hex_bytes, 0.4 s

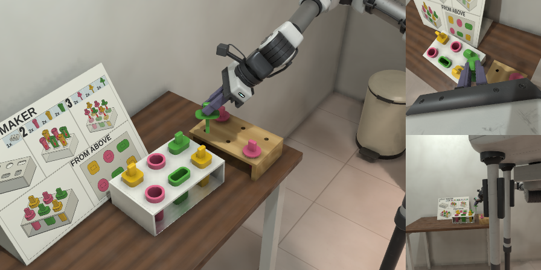R 6 801 1048, -70 71 -2, -3 0 100, 11. Base. Camera 998, 0 65 76, 100 1 0

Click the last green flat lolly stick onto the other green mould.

91563890CA87802559FFF800800800
